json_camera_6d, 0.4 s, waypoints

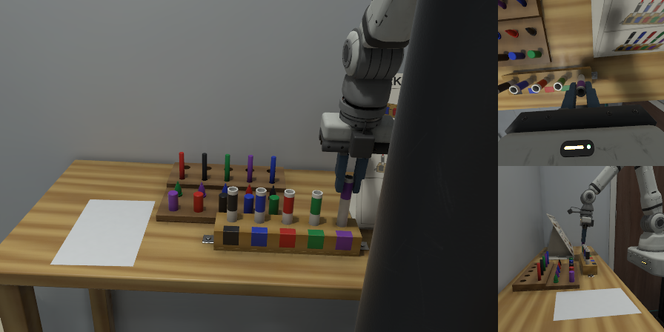R 166 30 751, -4 85 53, 100 4 1, 17. Base. Camera 463, 4 -90 -43
{"arm": {"position": [0.166, 0.030, 0.751], "rotation": [0.019, -0.530, 0.848, 0.999, 0.044, 0.005], "gripper": 0.017}, "base": [0.000, 0.000, 0.000]}

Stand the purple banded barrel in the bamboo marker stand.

{"arm": {"position": [0.166, 0.035, 0.753], "rotation": [0.019, -0.529, 0.848, 0.999, 0.044, 0.005], "gripper": 0.000}, "base": [0.000, 0.000, 0.000]}
